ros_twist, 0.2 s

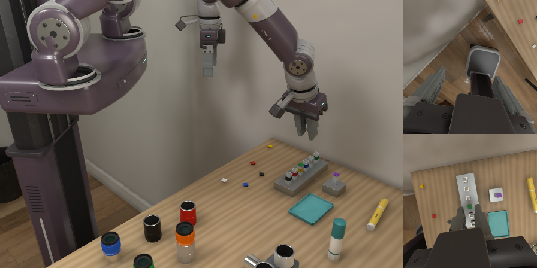R 593 -26 154, 20 27 -94, 80 -60 0, 21. L 316 214 240, 0 0 -100, 0 -100 0, 94. Camera 450 -922 615, -13 87 -47, 99 13 -2

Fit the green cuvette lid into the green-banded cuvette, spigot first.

right_twist: {linear: {x: 0.000, y: -0.001, z: -0.095}, angular: {x: 0.00, y: 0.00, z: 0.00}}
right_gripper: {position: 0.021}
left_twist: {linear: {x: 0.002, y: -0.002, z: -0.094}, angular: {x: 0.00, y: 0.00, z: 0.00}}
left_gripper: {position: 0.094}
